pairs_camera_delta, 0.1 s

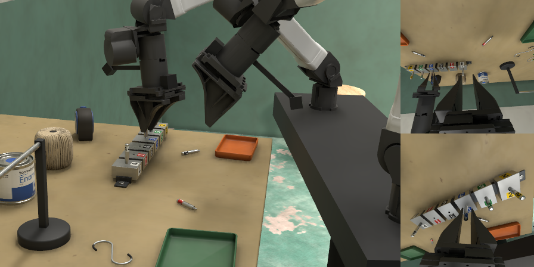R -116 -16 1285, 10 97 22, 65 -23 72, 18. L 22 -27 1072, -66 69 31, -12 32 -94, 24. Camera 461, 4 -95 -32

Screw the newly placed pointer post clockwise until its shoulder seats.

R: position x=-2 y=+0 z=-2 rotation rx=-0.7 ry=+5.0 rz=+2.2 grip=-18 | L: position x=+0 y=+0 z=+0
